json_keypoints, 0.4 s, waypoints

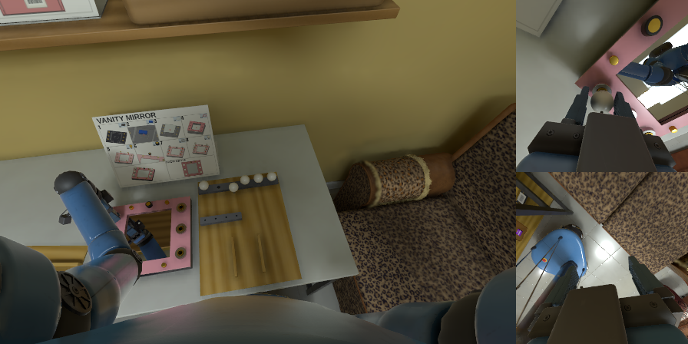R 32 -511 117, 0 0 -100, -40 -92 0, 94. L 416 554 70, 0 1 -100, -67 -74 -1, 47. Base. Camera 100 3 884, 54 3 -84, 5 -100 0
{"right": {"points": [31.8, -511.2, 236.7, 54.3, -458.7, 116.8, 8.8, -563.2, 116.7]}, "left": {"points": [415.8, 553.9, 190.0, 393.5, 529.5, 69.8, 438.8, 579.5, 70.2]}, "base": [0.0, 0.0, 0.000]}

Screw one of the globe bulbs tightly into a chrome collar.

{"right": {"points": [31.7, -511.4, 236.6, 54.2, -458.9, 116.7, 8.6, -563.4, 116.6]}, "left": {"points": [416.1, 554.4, 190.3, 419.8, 520.9, 70.3, 413.0, 588.0, 70.3]}, "base": [0.1, 0.0, 0.000]}
